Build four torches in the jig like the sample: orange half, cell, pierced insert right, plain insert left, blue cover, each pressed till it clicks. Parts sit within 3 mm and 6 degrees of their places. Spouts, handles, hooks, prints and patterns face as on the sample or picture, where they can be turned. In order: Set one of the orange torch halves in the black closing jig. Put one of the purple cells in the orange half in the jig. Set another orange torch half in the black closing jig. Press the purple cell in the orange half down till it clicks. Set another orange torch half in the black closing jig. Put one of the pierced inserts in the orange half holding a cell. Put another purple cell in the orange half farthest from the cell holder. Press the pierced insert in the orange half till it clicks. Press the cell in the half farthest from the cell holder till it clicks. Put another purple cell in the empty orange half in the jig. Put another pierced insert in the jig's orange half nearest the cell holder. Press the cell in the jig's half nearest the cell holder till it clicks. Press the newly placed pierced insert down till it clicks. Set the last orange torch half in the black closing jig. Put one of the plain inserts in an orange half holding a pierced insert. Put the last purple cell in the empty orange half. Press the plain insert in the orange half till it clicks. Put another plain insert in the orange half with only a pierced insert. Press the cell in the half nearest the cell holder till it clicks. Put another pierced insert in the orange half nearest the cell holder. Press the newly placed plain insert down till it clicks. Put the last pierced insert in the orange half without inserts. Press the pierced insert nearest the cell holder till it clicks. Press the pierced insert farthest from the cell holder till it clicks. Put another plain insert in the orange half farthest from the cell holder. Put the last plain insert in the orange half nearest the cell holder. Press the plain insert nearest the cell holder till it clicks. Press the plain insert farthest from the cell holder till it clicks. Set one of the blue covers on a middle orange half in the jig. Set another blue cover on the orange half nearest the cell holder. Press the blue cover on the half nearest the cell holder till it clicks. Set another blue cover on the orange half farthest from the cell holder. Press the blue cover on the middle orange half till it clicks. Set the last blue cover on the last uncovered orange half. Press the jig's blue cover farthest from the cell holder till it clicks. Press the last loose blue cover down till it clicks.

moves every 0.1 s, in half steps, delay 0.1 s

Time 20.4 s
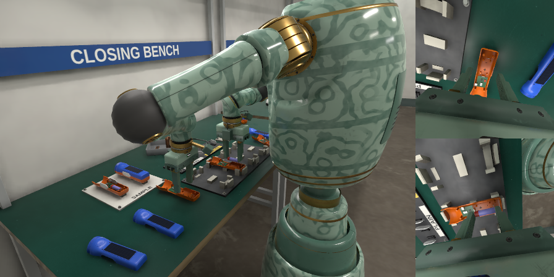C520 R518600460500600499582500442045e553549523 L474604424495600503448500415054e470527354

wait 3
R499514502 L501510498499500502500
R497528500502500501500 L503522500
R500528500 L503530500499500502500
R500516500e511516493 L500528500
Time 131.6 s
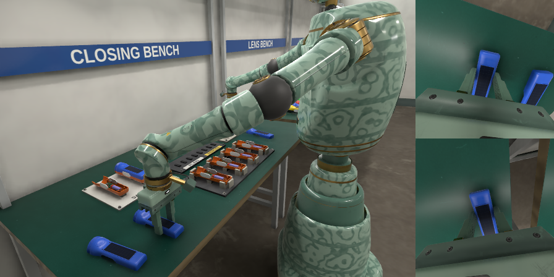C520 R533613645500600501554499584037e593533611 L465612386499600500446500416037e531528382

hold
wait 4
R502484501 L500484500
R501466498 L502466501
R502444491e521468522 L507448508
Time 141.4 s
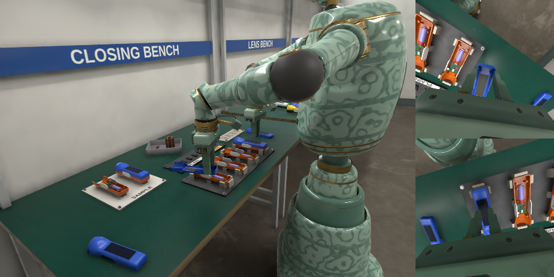C520 R545596500500600499440499420015e556535572 L493589420500600500470500405036e536515364

B509544463
B511551458
B513556454
B514559451
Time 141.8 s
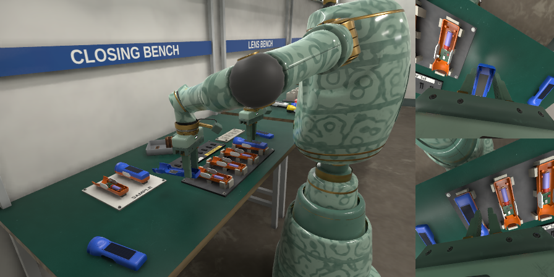C520 R538596491500600499431499427015e558535560 L477589417500600500459500409036e513515357

B514559450
B513557452
B512554455
B510549460
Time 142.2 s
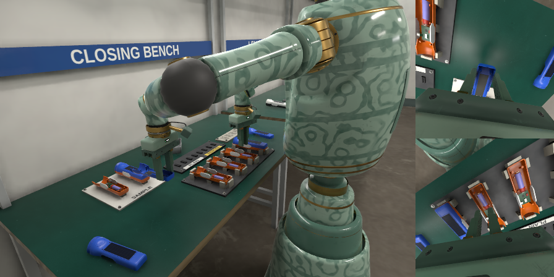C520 R528596481500600499422500437015e557535547 L458589416500600500446500416036e485515352

B509541466
B507532473
B505522482
B502511491
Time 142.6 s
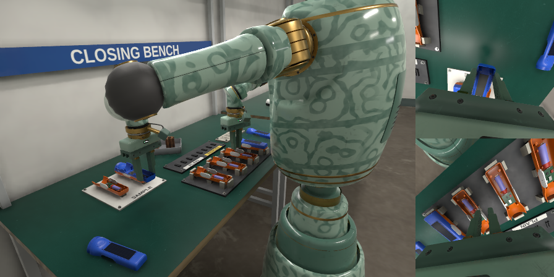C520 R522596476500600499417500444015e556535539 L446590417500600500440500420036e469515351

hold
hold
hold
hold
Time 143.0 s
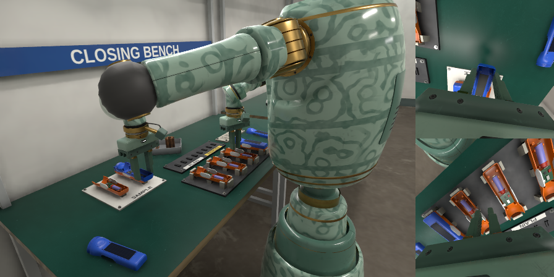C520 R522596475500600499417499444015e557535539 L446589417500600500439500420036e468515351

R496496499496498505540 L508498506505500497500
R493492499490498510540 L518494516511500493500
R487486500482496516536 L531492529518500486500
R480482500477494523500 L540490536526500480500
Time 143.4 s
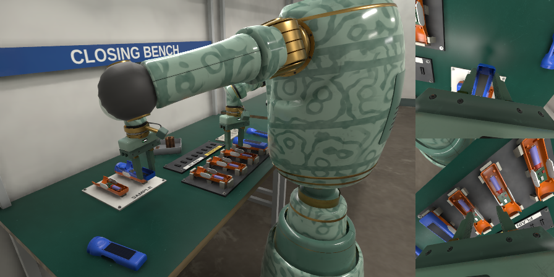C520 R520594475494600493418491443056e561537541 L449589420505600507440509421036e468516350

R477478497475494526500 L545490540530498478500
R478478498475494526500 L544488542530498478500
R477478500476494527500 L545486543530500478500
R477478500475494529500 L545486543530500478500
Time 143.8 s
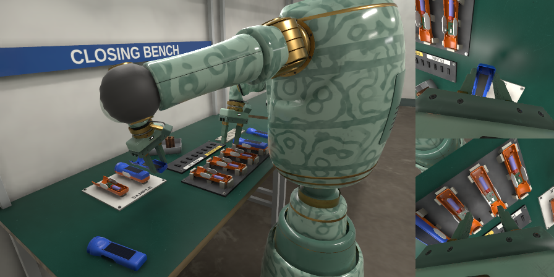C520 R515590475476594475425466444056e572542546 L458586429521594527443534425036e470516348

R478476498473494527500 L544486542530498478500
R480476500473494527500 L544486542530498478500
R480478500473492527500 L544484542530500478500
R478478498473492527500 L545484540530500478500
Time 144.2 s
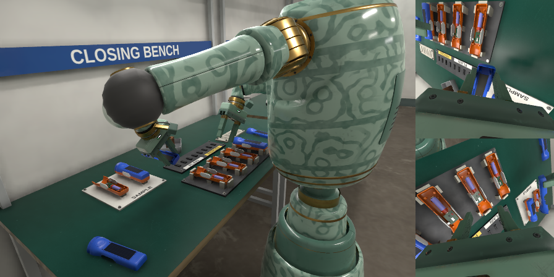C520 R511585475461581456437442449056e584546549 L468584438534582546451558435036e471519346

R477478500475494526500 L545484540530498478500
R479478501475494526500 L545484540530498478500
R482480501473494527500 L542482541530500478500
R482480501473494527500 L542480541530500478500
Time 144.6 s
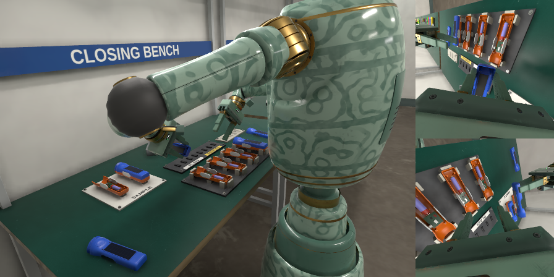C520 R506581475450563441452423459056e593549549 L477580446546564562462577449036e472522346

R482480501473494527500 L542482541530498478500
R482478501473492527500 L542482538530498478500
R480480502473494527500 L542482538530498478500
R480482502475494526500 L542482538530498478500
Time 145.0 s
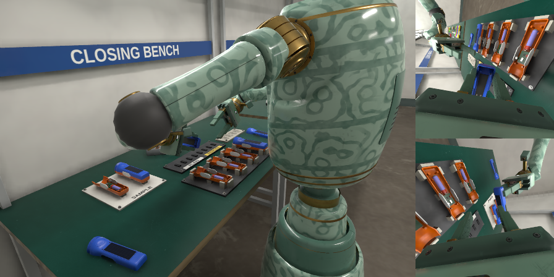C520 R502576475443540428469409473056e597552548 L485577454554541574476591467036e473529348

R483482502476494527500 L542480538530500478500
R483480502475494529500 L540480536530500478500e521562519
R483482502475494529500 L540480536530500478500e530572516
R485482503475494526500 L538482535530498478500e539576518
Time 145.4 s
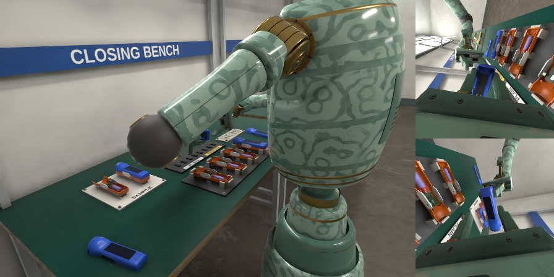C520 R498573476441515421489401489056e600561540 L494573462558516580491599487036e478541351

R489484501481494521500 L530484526524498483500e536562516
R494488501486496515500 L519490518516498490500e529544512
R497494500 L511494509e515524507
R500498500498500503500 Le506508502
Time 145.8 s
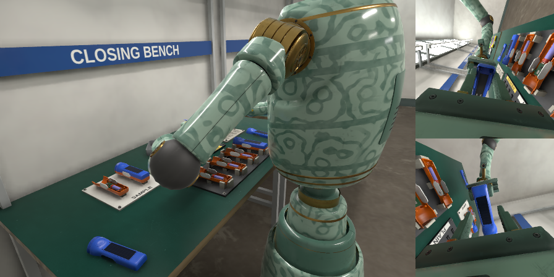C520 R497571476443501418499400500056e599567533 L498571466558501581500600499036e483551354

L500498500500500500500
R501500498
hold
hold
hold
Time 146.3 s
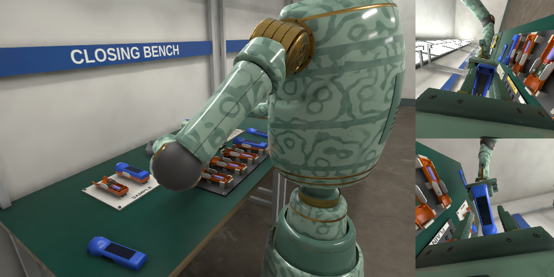C520 R497571476443500418500400500056e599567533 L498571466558501581500600499036e484551354

R500502487501510498500
R499504476501518498500
R492504471500516497500
R484500472
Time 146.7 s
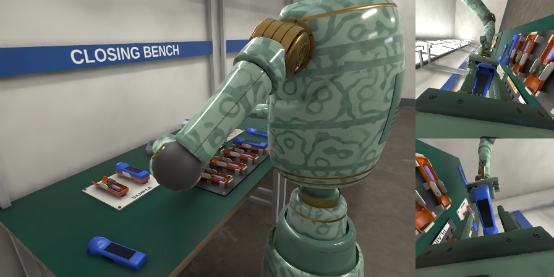C520 R496571472436501423499400500056e601568531 L498571466558501581500600499036e483551354

R482500478500502500500
R485500483
R493500489
R497498495
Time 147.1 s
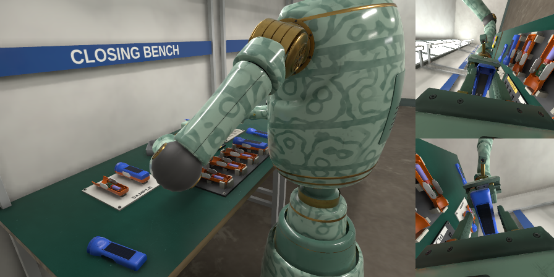C520 R493571468435501424499400500056e598569529 L498571466558501581500600499036e483551354

R500498497
hold
hold
R500500500500500500471
hold
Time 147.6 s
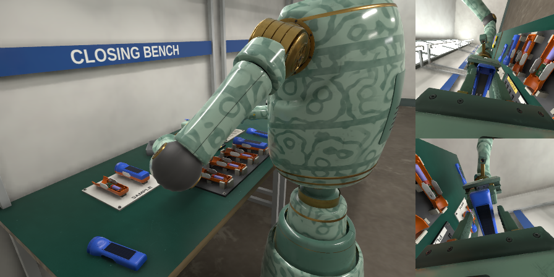C520 R493571468435501424499400500056e598569529 L498571466558501581500600499036e483551354

hold
hold
L503498500501500498490
hold
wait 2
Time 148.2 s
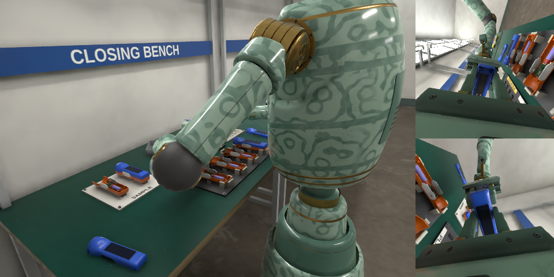C520 R493571468435501424498400500035e598569529 L498571466558501582500600499035e484551354

hold
hold
L502498501500500500518
hold
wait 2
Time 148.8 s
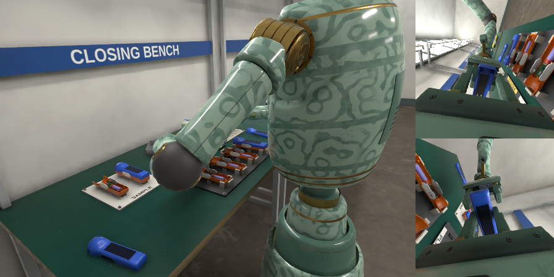C520 R492571468435501424499400500036e598569529 L498571466558501582500600499053e484551354

R501498498
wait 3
L498500493
L493500487
R501500498503498500500 L484500478e511500486
R505502497507498495500 L479498468e519504482
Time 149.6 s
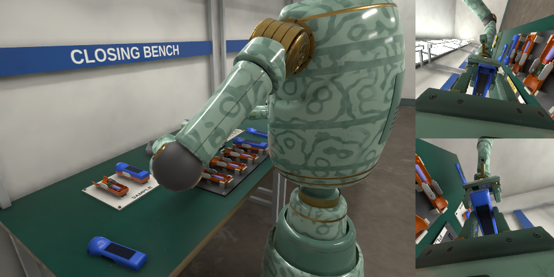C520 R492571468435501424499400500036e598569530 L497571465558500582500600499053e484551352

R508504493514498488500 L477500464499500502500e517502478
R513506490524498483500 L482500465493500505500e511494476
R516510490529498479500 L481502460485500509500e507480468
R519510492530498478500 L473504443476498514500e505460455
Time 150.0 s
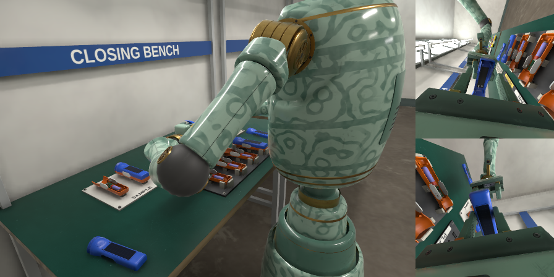C520 R494573467437516424490401487036e593559541 L493571458558504582498600496053e487549347

R522512492529498477500e462432549 L467506428471498518500e504444447
R520512490529498477500e468456528 L464506423468498518500e498430448
R519514492529498477500 L464508423468498518500
R519516492530498478500 L464510423470498519500
